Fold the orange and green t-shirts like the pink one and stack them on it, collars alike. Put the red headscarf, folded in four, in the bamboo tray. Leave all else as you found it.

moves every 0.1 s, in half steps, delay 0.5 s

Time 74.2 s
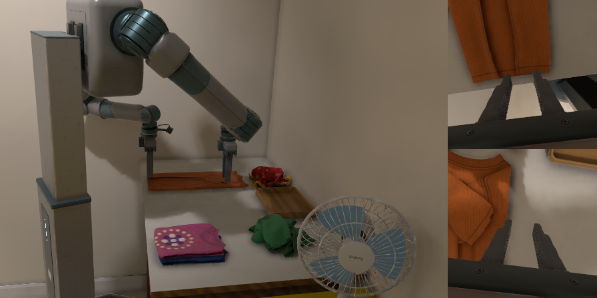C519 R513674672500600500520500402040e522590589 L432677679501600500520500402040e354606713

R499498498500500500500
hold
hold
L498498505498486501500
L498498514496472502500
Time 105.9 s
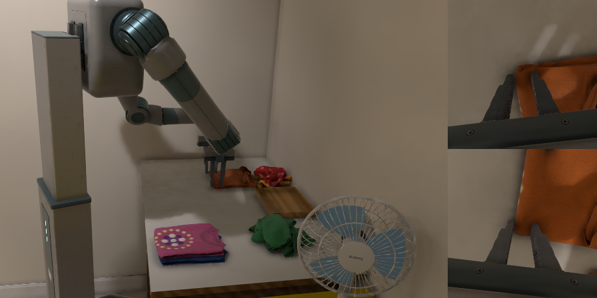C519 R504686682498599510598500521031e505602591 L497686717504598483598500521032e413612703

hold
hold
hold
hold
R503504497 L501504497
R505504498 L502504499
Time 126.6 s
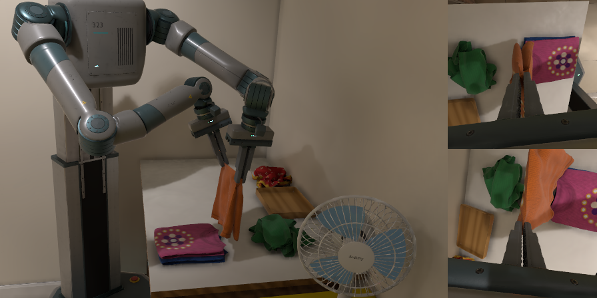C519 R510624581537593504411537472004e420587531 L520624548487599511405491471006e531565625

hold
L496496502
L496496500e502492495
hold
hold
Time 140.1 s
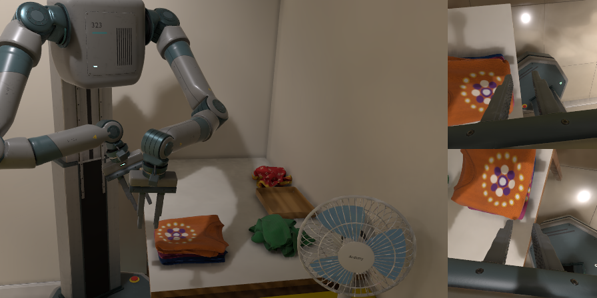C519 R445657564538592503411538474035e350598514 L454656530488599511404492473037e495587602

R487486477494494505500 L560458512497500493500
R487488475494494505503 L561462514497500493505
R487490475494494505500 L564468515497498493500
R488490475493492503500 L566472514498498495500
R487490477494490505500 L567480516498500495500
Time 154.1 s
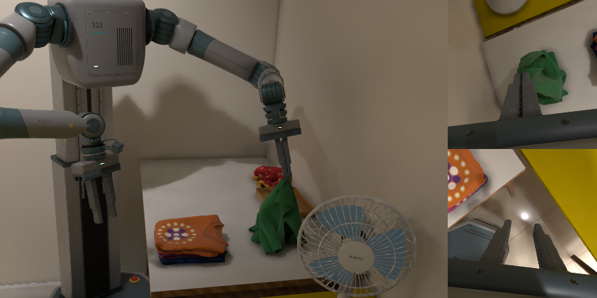C519 R426647520517598486445498416041e340565492 L560626566524594476403523494002e543562667

hold
hold
hold
hold
hold
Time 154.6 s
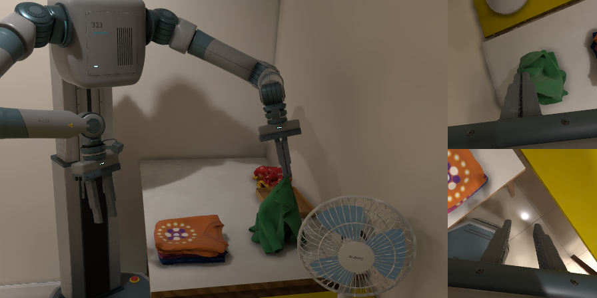C519 R426647520517598486445498416041e340565492 L559626566524594476403523494002e543562667

hold
hold
hold
hold
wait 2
L499494503
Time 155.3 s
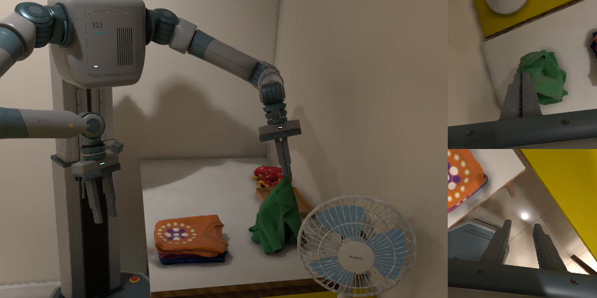C519 R426647520517598486445498416041e340565492 L559626566524594476403523494002e543562667

L498472501494496496500
L500446500489492494500
L499426498483490492500
L499420498483490492500
L500420496483490492500
L501420493483490492500e509476509
L500420491483490492500
L500418491481490493500
L500420491481488493500
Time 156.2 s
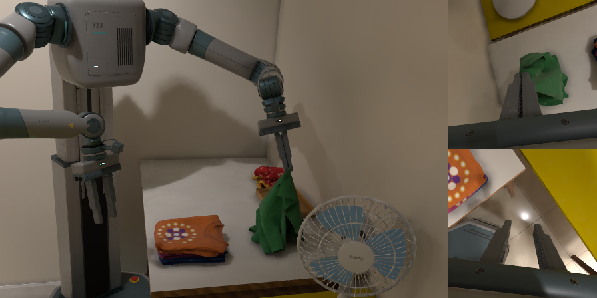C519 R426647520517598486445498416041e340565492 L560618565528591471404526488002e544559671

L500420491483488492500
L500420491482488490500
L500420491482490490500
L499422494482490490500
L500422496483490492500
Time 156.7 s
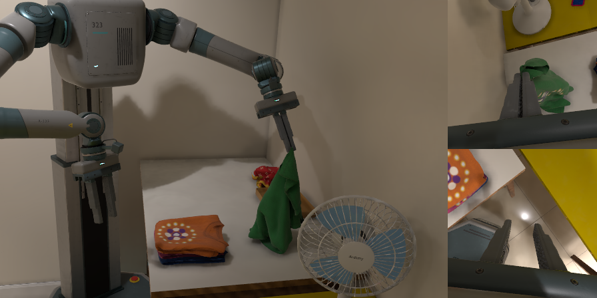C519 R426647520517598486445498416041e340565492 L560600563536585462407529477002e546554673

L500424496481490493500
L500424496482492495500
L500426496482492495500e506480499
L498426496482492495500
L498428496480492496500
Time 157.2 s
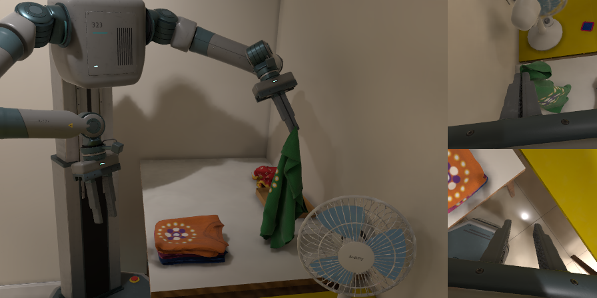C519 R426647520517598486445498416041e340565492 L560583561545577454411531466002e547551673

L498426496480492496500
L499428498482492495500
L499428498482492495500
L498428496481492493500
L498430496480492494500
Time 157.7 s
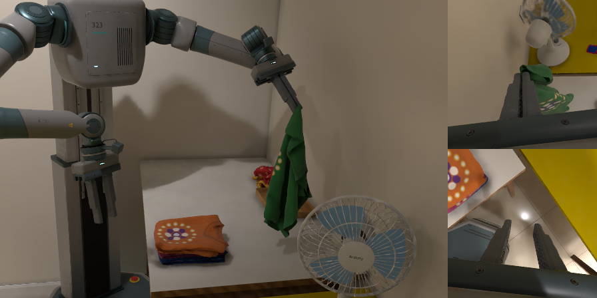C519 R426647520517598486445498416041e340565492 L561568560551568448415530456002e548547673

L499432498480492496500
L498432501480492496500
L498430501482492495500
L497434499482494495500e503482488
L497452499488496497500
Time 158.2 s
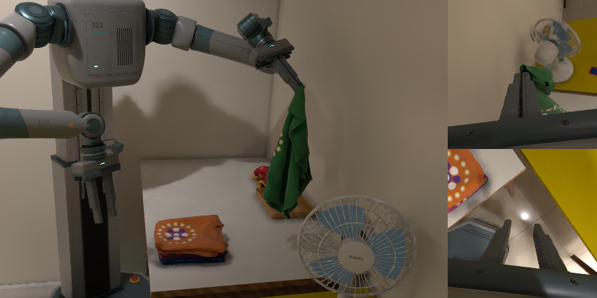C519 R426647520517598486445498416041e340565492 L561552559557559442419526447002e549545672

hold
L499492503
hold
hold
hold
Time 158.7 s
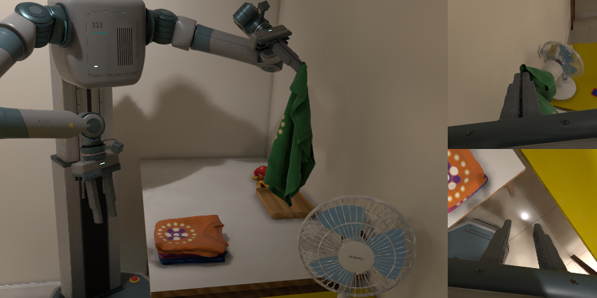C519 R426647520517598486445498416041e340566492 L561538558562548438423521440002e550542670

hold
hold
L498498501
hold
hold
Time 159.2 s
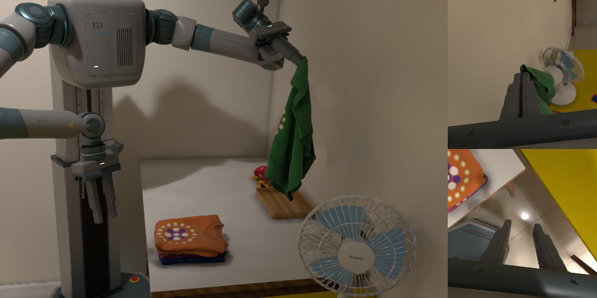C519 R426647520517598486445498416041e340566492 L561536558562547437423520439002e550542671

L496498502
hold
hold
hold
hold
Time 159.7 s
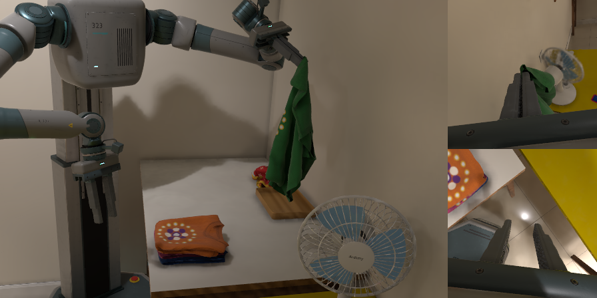C519 R426647520517598486445498416041e340566492 L561536558562547437423520439002e550542670

hold
hold
hold
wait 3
B499497503
B494487513
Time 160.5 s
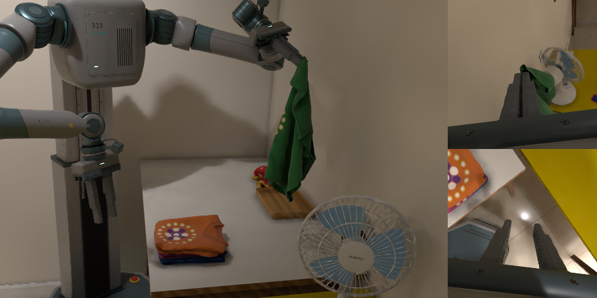C519 R426647520517598486445498416041e340566492 L561537558562547437423520439002e550542670

B488473528
L489494501499500498500 B483459542
B481450552
B479444557
B478444558
B480448554
L505502502 B483457546
B488469533
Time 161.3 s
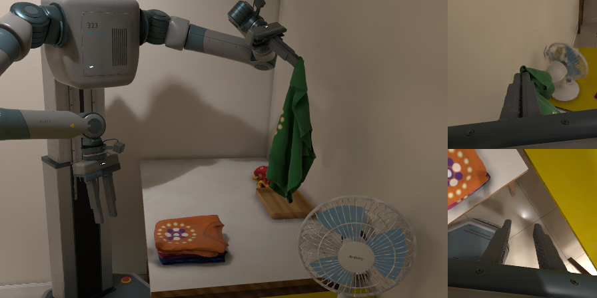C519 R425647520518598488453497412041e341565481 L556537570567547443429520432002e530542682

B493484518
B498494510
B501496516
B502492530
B503486545
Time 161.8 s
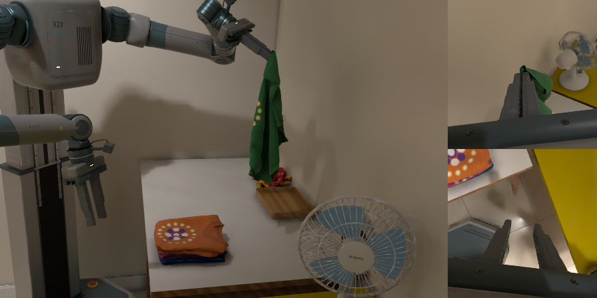C519 R421647516521597492470498404041e347566465 L540536590577547457443520420002e497542696

B503482558
B504479567
B504477573
B504477575
B504478573
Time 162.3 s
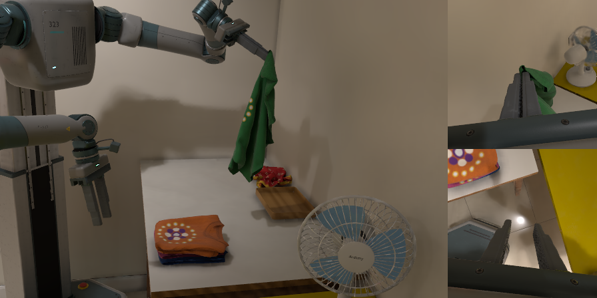C519 R428647519521598493478498402041e359566461 L541537602580547463450520416002e488542704

B504480567
B504482558
B503486546
B502491531
B500496515
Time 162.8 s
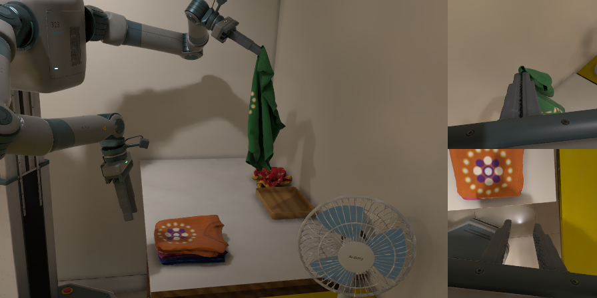C519 R445647528522598498500498400041e389566457 L536536634586547482470520407002e465542722

L497498503500498500500
hold
hold
L497498499
hold
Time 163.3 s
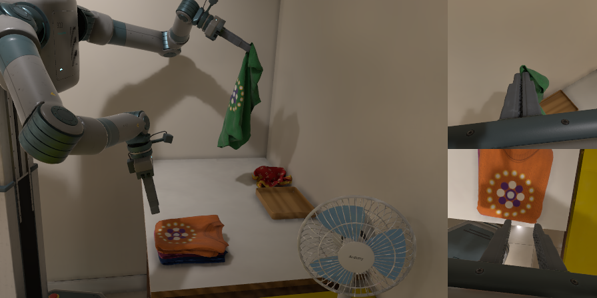C519 R459647540522598502520498402041e418566460 L528537662588547499488520403002e440542734

hold
hold
hold
hold
hold
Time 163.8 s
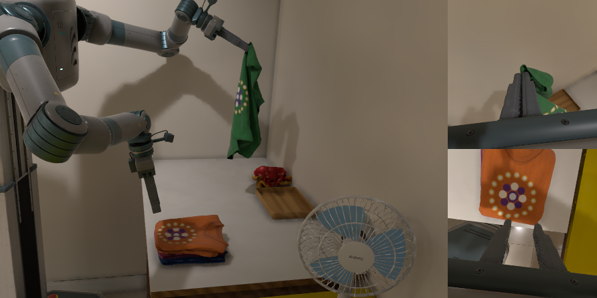C519 R459647541522598502520498402041e418566460 L528537663588547500489520403002e441542734

hold
hold
hold
hold
hold
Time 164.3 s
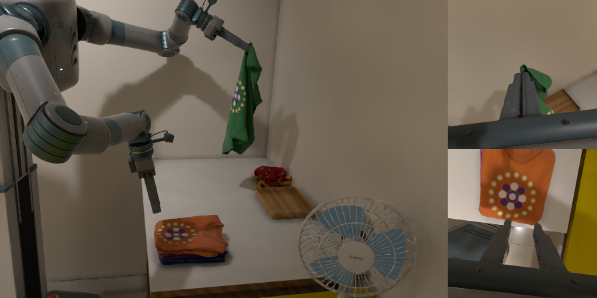C519 R459647541522598502520498402041e418566460 L528537663588547500489520403002e441542734

hold
hold
hold
hold
hold
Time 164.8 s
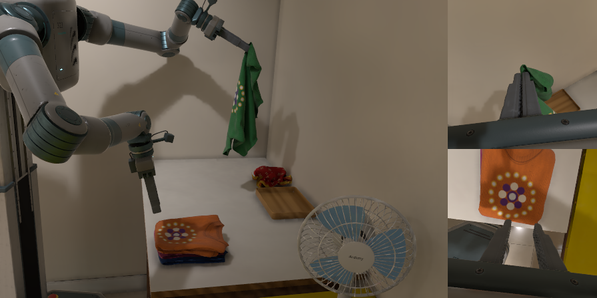C519 R459647541522598502520498402041e418566460 L528537663588547500489520403002e441542734

hold
hold
hold
hold
hold
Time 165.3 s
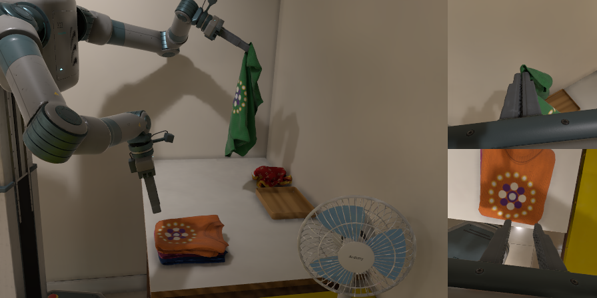C519 R459647541522598502520498402041e418566460 L528537663588547500489520403002e441542734

hold
hold
hold
hold
hold
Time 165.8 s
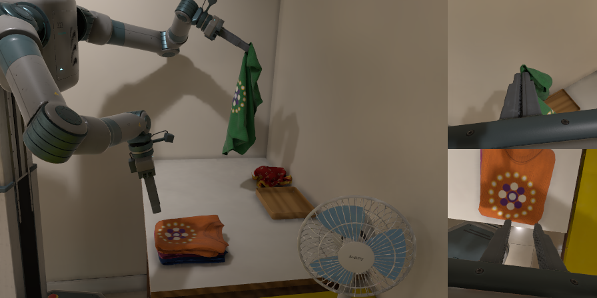C519 R459647541522598502520498402041e418566460 L528537663588547500489520403002e441542734

hold
hold
hold
hold
hold
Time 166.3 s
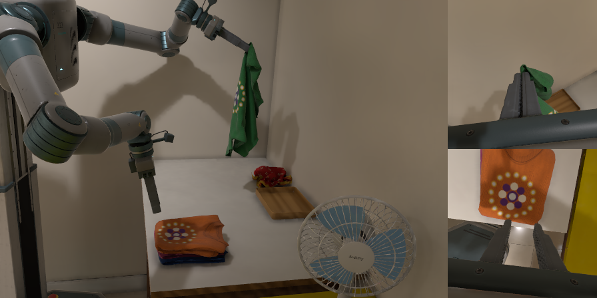C519 R459647541522598502520498402041e418566460 L528537663588547500489520403002e441542734

hold
hold
hold
hold
hold
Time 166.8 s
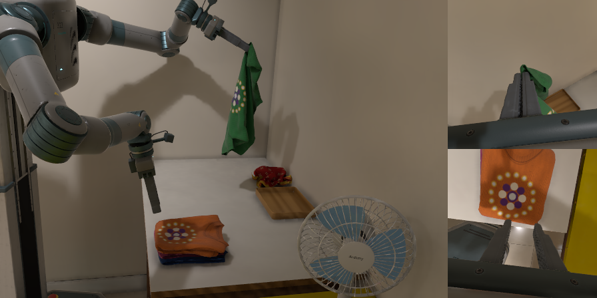C519 R459647541522598502520498402041e418566460 L528537663588547500489520403002e441542734

hold
hold
hold
hold
hold
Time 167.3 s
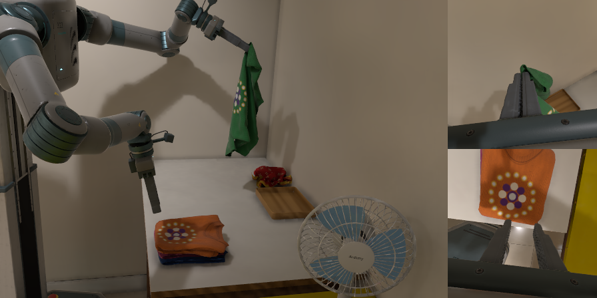C519 R459647541522598502520498402041e418566460 L528537663588547500489520403002e441542734

hold
hold
hold
hold
hold
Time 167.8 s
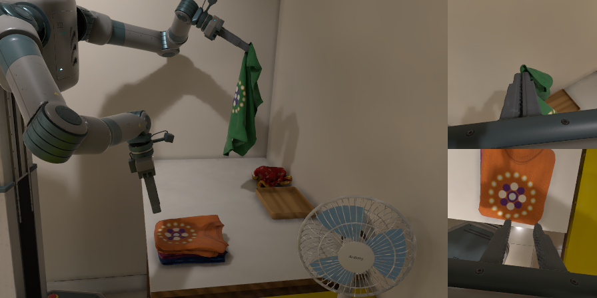C519 R459647541522598502520498402041e418566460 L528537663588547500489520403002e441542734

hold
hold
R522482510502494495503
R547466521504486489506
R566452529507482486500
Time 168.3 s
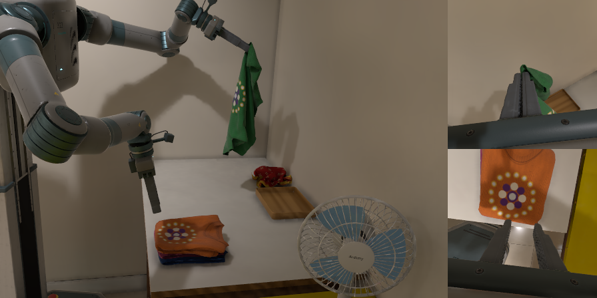C519 R459647541522598502520498402041e418566460 L528537663588547500489520403002e441542734

R568450533509480485503
R566450534509482485500
R561450534508480483503
R558450535506480484500
R558448535508480483504
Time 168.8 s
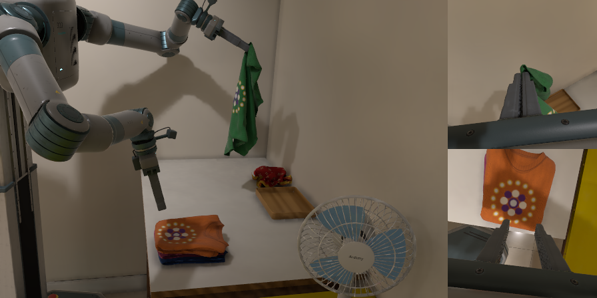C519 R465642543526596506526499403047e420564461 L528537663588547500489520403002e441542734

R553450535508482483500e524478509
R551450536508482483503
R547452536507482486500
R545450537509480485500
R541450536512478483500
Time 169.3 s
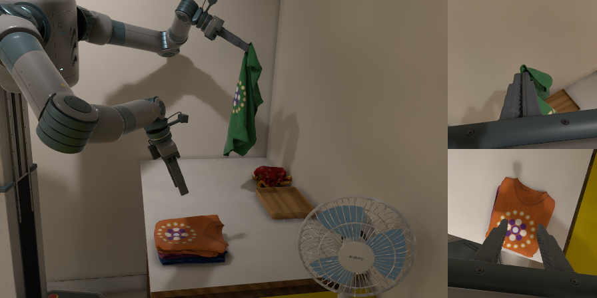C519 R479632551535592516540500408057e424560462 L528537663588547500489520403002e441542734

R536450536519474483500
R534452537520472482500
R535452539523470483500
R533452540523470483500
R533450540523472483500
